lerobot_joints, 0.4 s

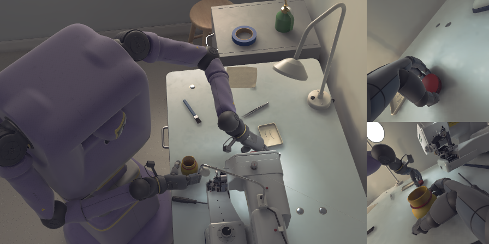R joints 25 8 -59 94 -147 25 -120, 390 162 792, -24 89 -39, 96 26 0, 75, tips 17 -5 106, 26 85 107, 7 85 107. L joints 43 52 -50 105 23 -79 75, 536 352 778, -2 0 -100, -87 -50 1, 45, tips 17 -11 106, 26 -71 106, 7 -71 106. Torso joints 286. Camera 970 -366 2111, -44 41 -80, 74 66 -8
{"right_j1.pos": 25.3, "right_j2.pos": 7.5, "right_j3.pos": -58.8, "right_j4.pos": 94.0, "right_j5.pos": -146.6, "right_j6.pos": 24.9, "right_j7.pos": -120.3, "right_grip.pos": 91, "right_thumb_x.pos": 17.1, "right_thumb_y.pos": -5.2, "right_thumb_z.pos": 105.8, "right_index_x.pos": 26.3, "right_index_y.pos": 85.3, "right_index_z.pos": 106.6, "right_middle_x.pos": 7.2, "right_middle_y.pos": 85.3, "right_middle_z.pos": 106.6, "left_j1.pos": 42.8, "left_j2.pos": 52.0, "left_j3.pos": -50.4, "left_j4.pos": 104.7, "left_j5.pos": 23.1, "left_j6.pos": -79.2, "left_j7.pos": 74.7, "left_grip.pos": 54, "left_thumb_x.pos": 17.0, "left_thumb_y.pos": -11.2, "left_thumb_z.pos": 105.5, "left_index_x.pos": 26.3, "left_index_y.pos": -71.3, "left_index_z.pos": 106.4, "left_middle_x.pos": 7.2, "left_middle_y.pos": -71.3, "left_middle_z.pos": 106.4, "t1.pos": 286.2}

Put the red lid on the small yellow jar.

{"right_j1.pos": 25.3, "right_j2.pos": 7.6, "right_j3.pos": -58.8, "right_j4.pos": 94.0, "right_j5.pos": -146.6, "right_j6.pos": 24.9, "right_j7.pos": -120.3, "right_grip.pos": 90, "right_thumb_x.pos": 17.2, "right_thumb_y.pos": -5.6, "right_thumb_z.pos": 105.7, "right_index_x.pos": 26.3, "right_index_y.pos": 85.5, "right_index_z.pos": 106.5, "right_middle_x.pos": 7.2, "right_middle_y.pos": 85.2, "right_middle_z.pos": 106.6, "left_j1.pos": 43.7, "left_j2.pos": 52.7, "left_j3.pos": -49.6, "left_j4.pos": 107.1, "left_j5.pos": 24.3, "left_j6.pos": -81.7, "left_j7.pos": 74.4, "left_grip.pos": 36, "left_thumb_x.pos": 18.9, "left_thumb_y.pos": -37.6, "left_thumb_z.pos": 99.4, "left_index_x.pos": 26.3, "left_index_y.pos": -51.5, "left_index_z.pos": 101.4, "left_middle_x.pos": 7.2, "left_middle_y.pos": -60.5, "left_middle_z.pos": 104.4, "t1.pos": 286.2}
